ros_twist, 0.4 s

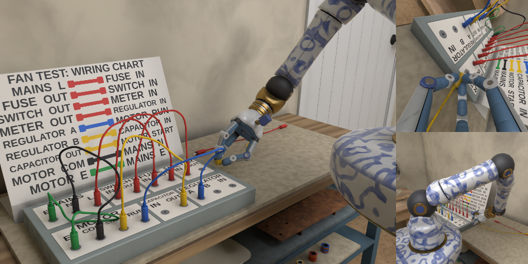R 482 153 77, 1 82 -57, 87 27 40, 9, tips 0 -15 146, 8 4 145, -12 7 147. Base. Camera -167 764 461, 73 -60 -34, -64 -77 0

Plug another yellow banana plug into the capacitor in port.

twist: {linear: {x: -0.002, y: 0.008, z: -0.029}, angular: {x: 0.00, y: 0.00, z: 0.00}}
gripper: {position: 0.007}
thumb: {thumb_x: 0.000, thumb_y: -0.003, thumb_z: 0.003}
index: {index_x: 0.004, index_y: 0.005, index_z: 0.004}
middle: {middle_x: -0.001, middle_y: 0.003, middle_z: 0.001}
cmd_vel: {linear: {x: 0.000, y: 0.000}, angular: {z: 0.000}}
